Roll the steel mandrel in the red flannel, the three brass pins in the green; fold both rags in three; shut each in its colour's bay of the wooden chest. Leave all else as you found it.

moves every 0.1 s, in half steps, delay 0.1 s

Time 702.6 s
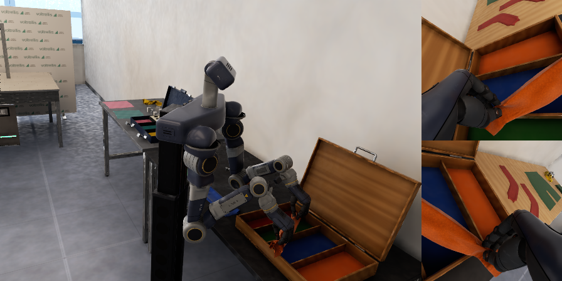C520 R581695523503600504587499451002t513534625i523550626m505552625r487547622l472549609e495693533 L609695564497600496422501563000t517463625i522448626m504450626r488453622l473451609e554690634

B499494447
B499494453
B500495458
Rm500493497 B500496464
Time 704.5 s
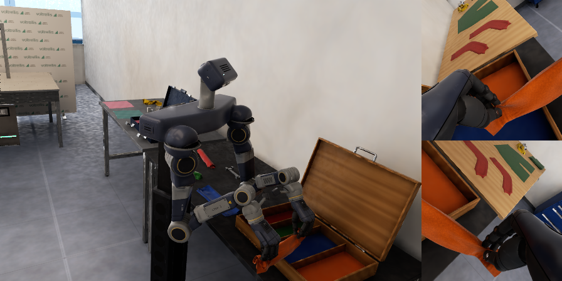C520 R569695503504600503573500432002t513534625i523550625m504552626r487547622l472549609e489692534 L606695536496600497440500580000t517463625i522448626m504451626r488453622l473451609e567688617

R544498505499506499500 L549498496499506499500
R543498503499506499500 L549498496499506499500
R543498503500506500500 L549498496500506500500
R543498503500506500500 L551498494500504500500
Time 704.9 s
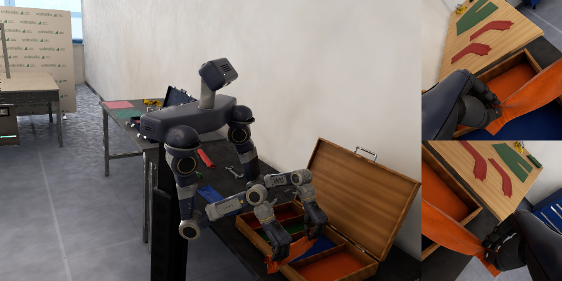C520 R579695504504600503570499428001t512534625i523550625m504552626r487547622l472549609e499690537 L618695535496600497444500583000t517463625i522448626m504451626r488453622l473451609e575685616

R543498503500506497500 L551498494499504499500
R544498502500506497500 L549498496499506499500
R543498503500506500500 L549498496500506500500
R546498503500506500500 L552498493500506500500
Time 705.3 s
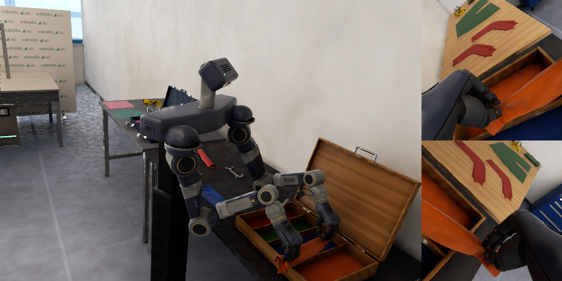C520 R589695504504600503567499425001t512534625i523550625m504552626r487547622l472549609e508687540 L629695534495600497448500585000t517463625i522448626m504451626r488453622l473451609e582680614

R550500501500506500500 L555498493499506499500
R554502503500506500500 L559500494500506497500
R555502504499506499500 L563500492500506497500
R554502503500506497500 L562502491500506500500e540462488
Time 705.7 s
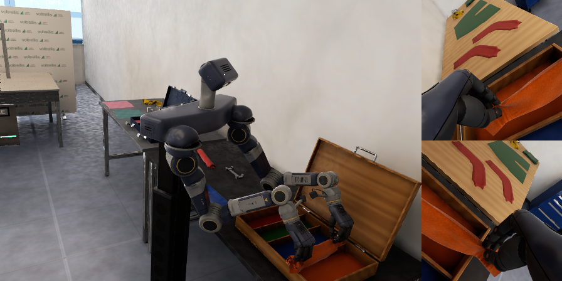C520 R601696505503600503563500422001t512534625i523549625m504552626r487547622l472549609e518683542 L643695532496600497452500588000t517463625i522448626m504451626r488453622l473451609e590674612

R552502501500506497500 L559502491500504500500
R548504503500506500500 L555502493499504499500
R543504503500506500500 L549504493499506499500
R536504502499506499500 L539506495499506499500
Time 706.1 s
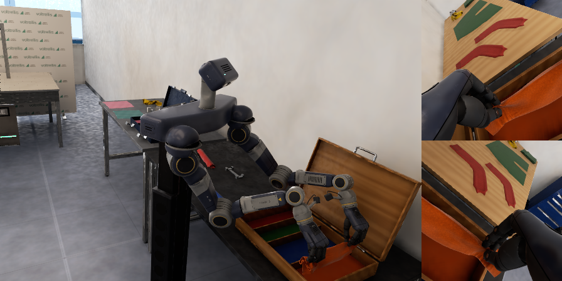C520 R613697505504600503559500419001t512534625i523549625m504552626r487547622l472549609e526677542 L656697530495600497455500589000t517463625i522448626m504451626r488453622l473451609e598666608

R526506501500504497500 L530506497500506497500
R513514501501504499500 L517512499
R506522500 L506520500500502500500
R503538500 L500538500
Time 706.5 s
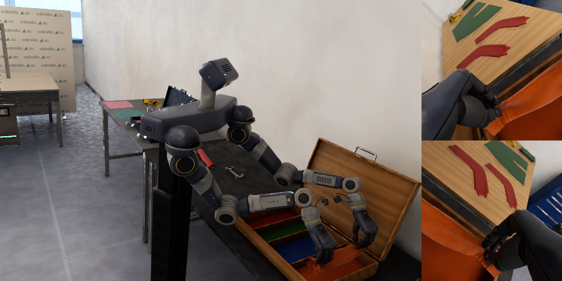C520 R619699506504600502557500418001t512535625i523549625m504552626r487547622l472549609e528675542 L662699530495600497459501591000t517463625i522448626m504451626r488453622l473451609e599663606

R500552500 L500550500
R497548500e490508502 L499548501
R497534500 L497534500
R497518500 L497518500
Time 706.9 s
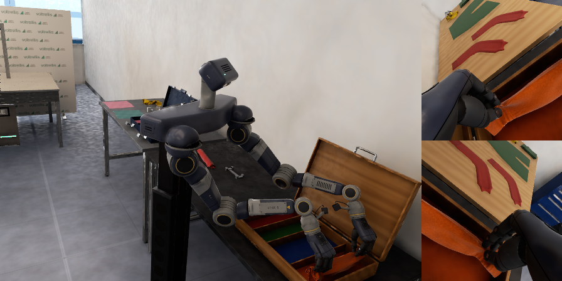C520 R619709506504600503557500418001t512535625i523549625m504552626r487547622l472549609e526677542 L663709530495600497459500591000t517463625i522448626m504451626r488453622l473451609e598666605

hold
hold
hold
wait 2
R497498497 L494496498
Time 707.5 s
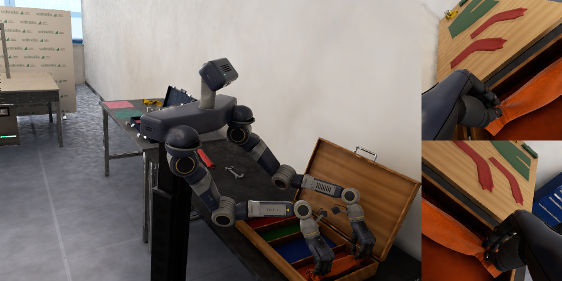C520 R619711506504600502557500418001t512535625i523549625m504552626r487547622l472549609e526677542 L663711530495600497459500591000t517463625i522448626m504451626r488453622l473451609e598666605

hold
hold
hold
R496500499 L497500500
R496502499 L497504500
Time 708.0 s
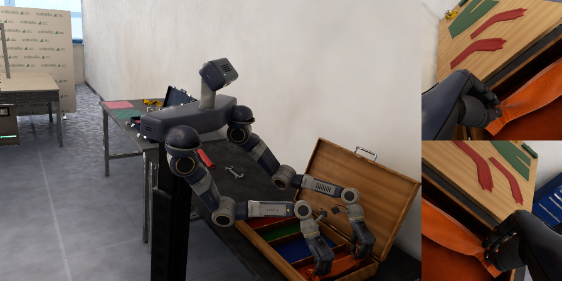C520 R619711505504600502557499418001t512535625i523549625m504552626r487547622l472549609e526678542 L663711529495600497459500591000t517463625i522448626m504451626r488453622l473451609e597666605

R497506500 L497506500
R496508502 L496508502
R494508500 L496508502501500499500
R495508503 L495508503
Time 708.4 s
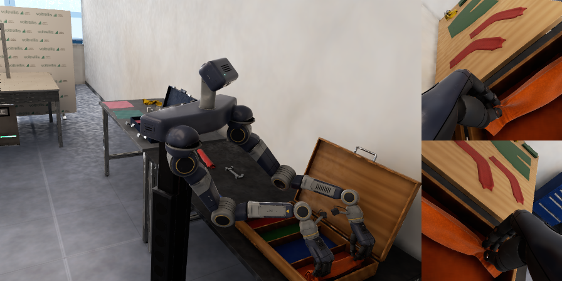C520 R619713506504600502557500418001t512535625i523549625m504552626r487547622l472549609e525678542 L663713530495600498459500591000t517463625i522448626m504451626r488453622l473451609e597666605

R493508505 L493508505
R492508506 L493506507
R493506507 L493504507
R493504507 L493504507
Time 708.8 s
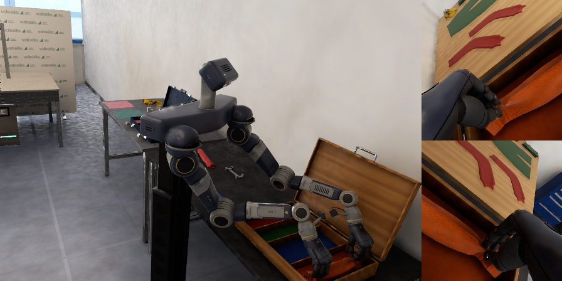C520 R618715507504600502557500418001t512535625i523549625m504552626r487547622l472549609e524679542 L662715531495600498459500591000t517463625i522448626m504451626r488453622l473451609e596667606

R493504507 L492504509
R493506507 L492504509
R493506507 L493506507
R493506507 L493506507
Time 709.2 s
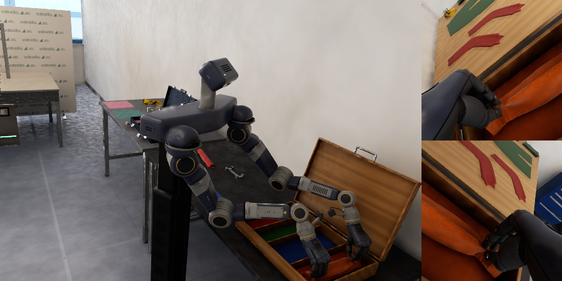C520 R617716509504600502557499418001t512535625i523549625m504552626r487547622l472549609e523680542 L661716533495600498459500591000t517463625i522448626m504451626r488453622l473451609e595669607

R492506506 L493506505
R493508505 L493506505
R495508506 L493508505
R495508506 L495508506
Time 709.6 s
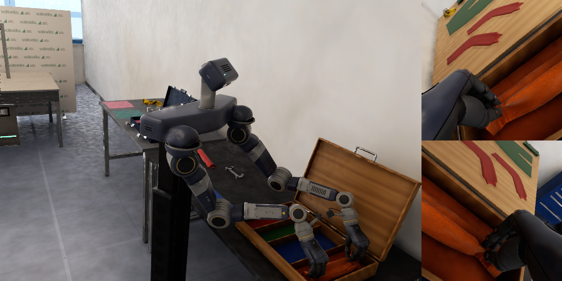C520 R617718510504600502557499418001t512535625i523549625m504552626r487547622l472549609e521680542 L660718534496600498459500591000t517463625i522448626m504451626r488453622l473451609e594671608

R495508503 L495508506
R495508503 L496508504
R495510503 L495508503
R496510502 L495508503
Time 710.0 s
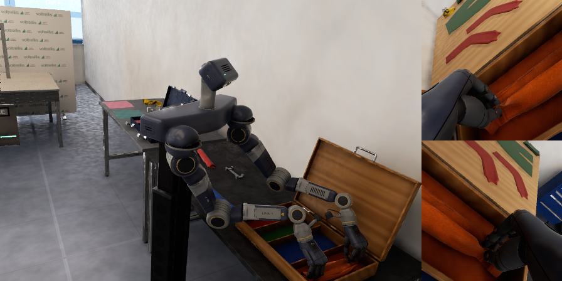C520 R616720511504600502557499418001t512535625i523549625m504552626r487547622l472549609e521681542 L660720535495600498459500591000t517463625i522448626m504451626r488453622l473451609e593672609

R496508502 L496508502
R496506502 L496506502
L497502500
hold
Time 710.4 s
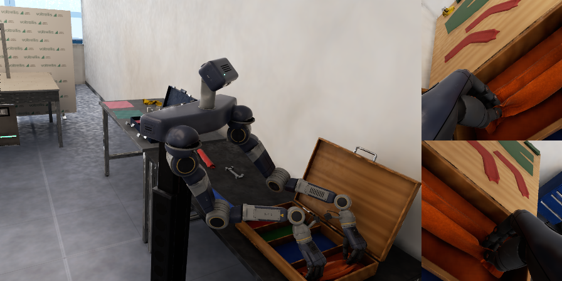C520 R616722511504600502557499418001t512535625i523549625m504552626r487547622l472549609e520681542 L660722535495600498459500591000t517463625i522448626m504451626r488453622l473451609e592672609

hold
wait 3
R499502499 L497500500
hold
R496500499
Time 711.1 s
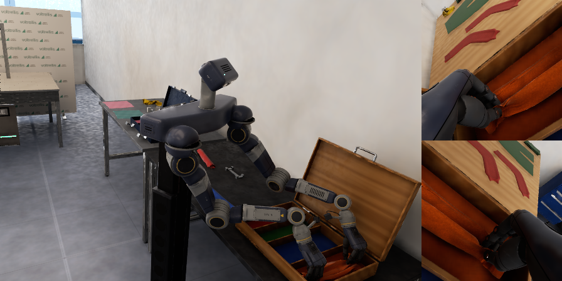C520 R616722511504600502557500418001t512535625i523549625m504552626r487547622l472549609e520681542 L660722535495600498459500591000t517463625i522448626m504451626r488453622l473451609e592672609

R496500499
hold
R497502500
hold
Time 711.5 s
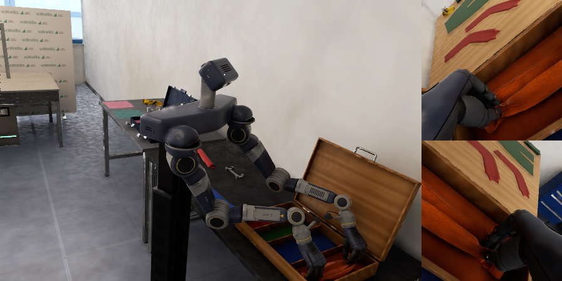C520 R616722511504600502557499418001t512535625i523549625m504552626r487547622l472549609e520681542 L660722535495600498459500591000t517463625i522448626m504451626r488453622l473451609e592672609

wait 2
Rt504517494i497494497m500498498r500504500l499504501 Lt500482493i499507497m500501498r499496500l498496501
Rt503501498i498509501m500511500r500513501l497517502 Lt499500498i500488502m499487501r499484501l496485502
Rt503484500i500526502m500519500r498527500l498525501 Lt498518499i500479500m500476500r499474501l498476501
Rt503479500i500524500m500523500r499527500l501522500 Lt498524500i499476499m500472501r499474500l501477500
Rt501480501i499517499m500516500r501519499l502516498 Lm500482499r501484499l502485499
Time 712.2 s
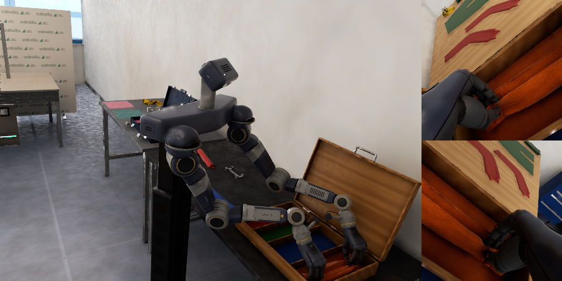C520 R616723511504600502557500418021t515529624i522564627m504565626r486565623l470568611e520681542 L660722535495600498459500591020t516470624i521435627m504434626r486434623l470433611e592672609

Rt500491500i499509498m500509499 Lt500510500m500492499r501491499l502492499
Rl501506499 Li500497500l501494499
Ll501496499
Rm500501500
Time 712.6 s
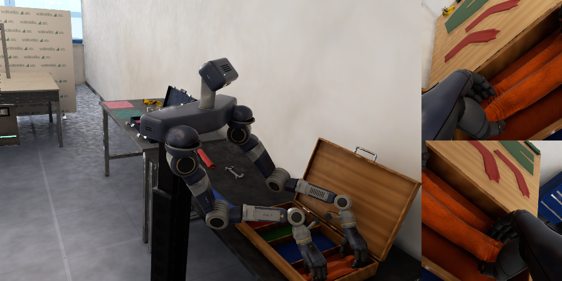C520 R616723511504600502557500418048t515515624i521578625m504578625r488578622l472580609e520681542 L660722535496600498459500591049t515485624i521422626m504422625r487421622l472421610e592672609

hold
hold
R499500499 L496500499
R497502500
R497504500
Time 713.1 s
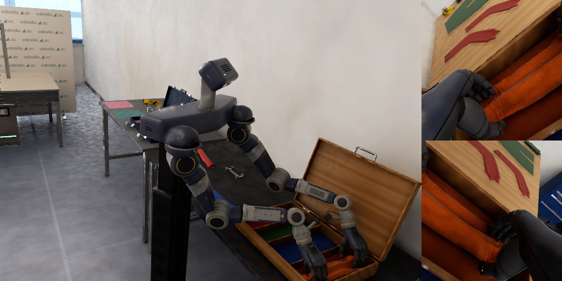C520 R616723511504600502557500418049t515515624i521578625m504578625r488579622l473581609e520681542 L659722535495600498459500591049t515485624i521422626m504421625r487421622l472419609e592672609

R497504500 L497498500
hold
R497502500
R497504500 L497500500
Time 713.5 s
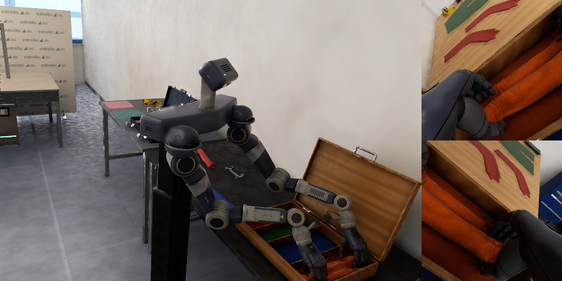C520 R616724512504600502557499418048t515515624i521578625m504578625r488579622l473581609e520681542 L659722535495600498459500591049t515485624i521422626m504421625r487421622l472419609e592672609

hold
R497504497m500500501
hold
L497500500
hold
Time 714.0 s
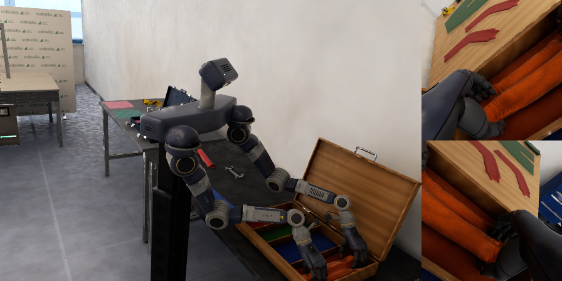C520 R616724511505600502557499418048t515515624i521578625m504577625r488579622l473581609e520681542 L659723535496600498459500591049t515485624i521422626m504421625r487421622l472419609e592672609

Rm500502501
hold
L497500497
Rm500503501
hold
L497498500
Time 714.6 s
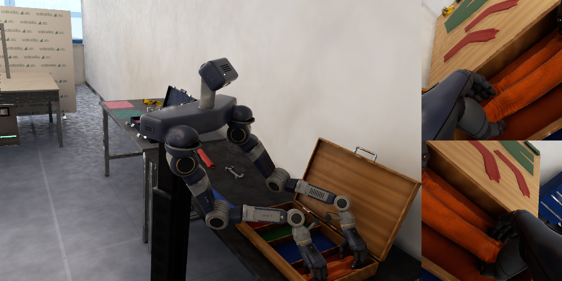C520 R616724511505600502557499418048t515515624i521578625m504578625r488579622l473581609e520681542 L659723535496600498459500591049t515485624i521422626m504421625r487421622l472419609e592672608

Rm499503501
hold
R497500500 L497494500
R497494500 L497490500
R496486499m500503501 L497484500
R496476499500502500500m500502501 L497476500
